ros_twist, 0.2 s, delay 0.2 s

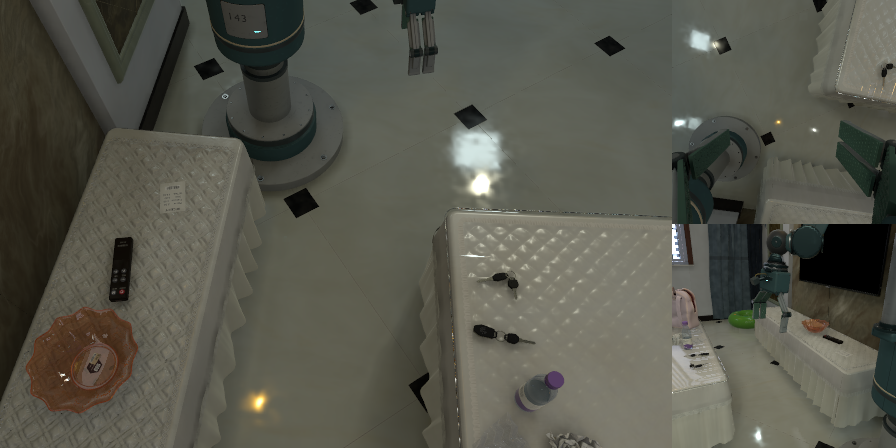R 312 474 342, 6 9 -99, 97 23 8, 164. Camera 1371 394 1288, -50 -5 -87, -11 99 1

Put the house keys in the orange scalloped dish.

twist: {linear: {x: 0.072, y: 0.028, z: -0.025}, angular: {x: 0.00, y: 0.00, z: -0.09}}
gripper: {position: 0.164}
